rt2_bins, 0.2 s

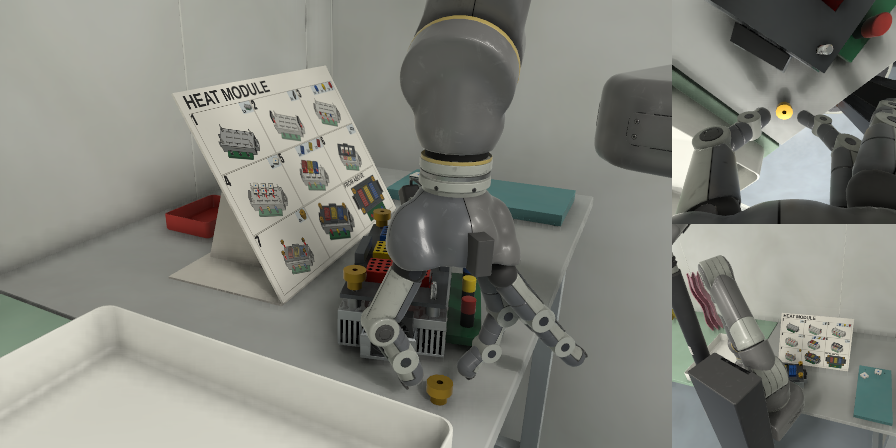R 204 311 45, 0 0 -100, -49 -87 0, 36, tips 0 -31 175, 30 122 160, 0 29 178, -30 122 160. Base. Camera -67 699 361, 69 -64 -35, -68 -73 0

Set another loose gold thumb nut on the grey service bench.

0 133 127 157 128 128 142 194 128 128 128 128 128 128 128 128 128 128 128 128 128 128 128
